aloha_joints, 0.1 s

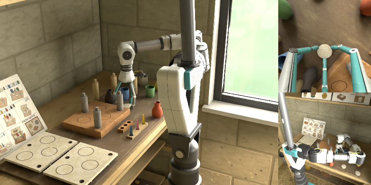R joints 85 72 -87 111 -95 85 126, 451 -317 26, 0 0 -100, -5 100 0, 50, tips 0 -31 199, 27 16 199, -27 16 200. Torso joints 289. Base. Camera -429 1189 887, 43 -80 -41, -88 -47 -2
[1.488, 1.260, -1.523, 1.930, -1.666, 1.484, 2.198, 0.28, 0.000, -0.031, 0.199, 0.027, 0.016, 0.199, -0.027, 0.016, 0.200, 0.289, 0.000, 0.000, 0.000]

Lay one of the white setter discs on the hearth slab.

[1.521, 1.261, -1.498, 1.935, -1.636, 1.533, 2.203, 0.20, 0.000, -0.021, 0.197, 0.014, 0.008, 0.196, -0.013, 0.008, 0.196, 0.289, 0.000, 0.000, 0.000]
